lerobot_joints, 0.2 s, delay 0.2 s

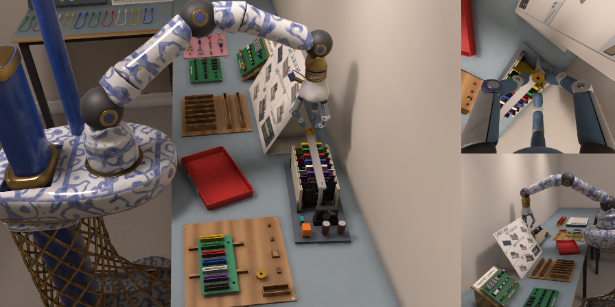R joints -25 52 -31 66 26 69 -10, 638 91 171, -1 0 -100, 100 9 -1, 35, tips 0 -26 147, 22 13 147, -22 13 146. Torso joints 575. Base. Camera 320 -1063 1003, 5 78 -63, 100 -9 -3
{"j1.pos": -25.3, "j2.pos": 52.3, "j3.pos": -31.4, "j4.pos": 65.8, "j5.pos": 26.0, "j6.pos": 68.9, "j7.pos": -10.2, "grip.pos": 25, "thumb_x.pos": 0.0, "thumb_y.pos": -25.5, "thumb_z.pos": 146.6, "index_x.pos": 21.8, "index_y.pos": 12.6, "index_z.pos": 146.7, "middle_x.pos": -22.4, "middle_y.pos": 12.6, "middle_z.pos": 146.4, "t1.pos": 574.5, "forward.pos": 0.0, "left.pos": 0.0, "turn_left.pos": 0.0}

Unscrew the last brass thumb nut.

{"j1.pos": -26.0, "j2.pos": 53.9, "j3.pos": -33.1, "j4.pos": 66.6, "j5.pos": 28.3, "j6.pos": 67.5, "j7.pos": 0.8, "grip.pos": 22, "thumb_x.pos": 0.0, "thumb_y.pos": -22.5, "thumb_z.pos": 146.6, "index_x.pos": 18.8, "index_y.pos": 10.6, "index_z.pos": 146.8, "middle_x.pos": -20.4, "middle_y.pos": 11.6, "middle_z.pos": 146.4, "t1.pos": 574.5, "forward.pos": 0.0, "left.pos": 0.0, "turn_left.pos": 0.0}
